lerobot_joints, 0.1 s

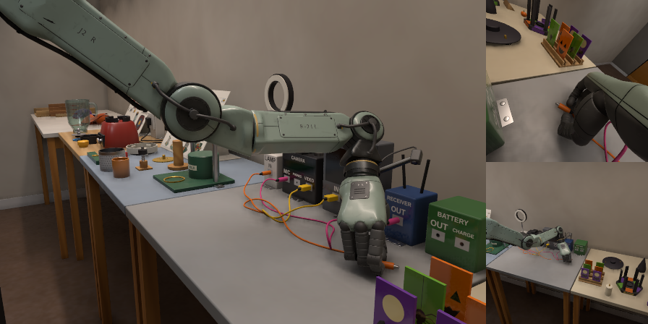R joints -24 43 44 -35 -103 129, 697 130 -3, 18 -5 -98, -25 -97 0, 7, tips 22 37 128, 24 75 130, 8 52 90, -13 48 80. Torso joints 629. Base. Camera 581 -569 346, -17 96 -22, 98 18 -2
{"j1.pos": -24.3, "j2.pos": 43.4, "j3.pos": 43.6, "j4.pos": -35.3, "j5.pos": -102.8, "j6.pos": 129.3, "grip.pos": 6, "thumb_x.pos": 22.0, "thumb_y.pos": 37.2, "thumb_z.pos": 128.4, "index_x.pos": 23.8, "index_y.pos": 75.1, "index_z.pos": 130.5, "middle_x.pos": 8.2, "middle_y.pos": 52.1, "middle_z.pos": 89.8, "ring_x.pos": -13.5, "ring_y.pos": 48.2, "ring_z.pos": 79.5, "t1.pos": 629.0, "forward.pos": 0.0, "left.pos": 0.0, "turn_left.pos": 0.0}

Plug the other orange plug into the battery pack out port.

{"j1.pos": -24.2, "j2.pos": 43.4, "j3.pos": 43.5, "j4.pos": -35.3, "j5.pos": -102.7, "j6.pos": 129.3, "grip.pos": 1, "thumb_x.pos": 22.0, "thumb_y.pos": 41.6, "thumb_z.pos": 128.5, "index_x.pos": 23.8, "index_y.pos": 71.2, "index_z.pos": 130.9, "middle_x.pos": 8.2, "middle_y.pos": 52.3, "middle_z.pos": 89.1, "ring_x.pos": -13.5, "ring_y.pos": 48.2, "ring_z.pos": 79.6, "t1.pos": 628.9, "forward.pos": 0.0, "left.pos": 0.0, "turn_left.pos": 0.0}
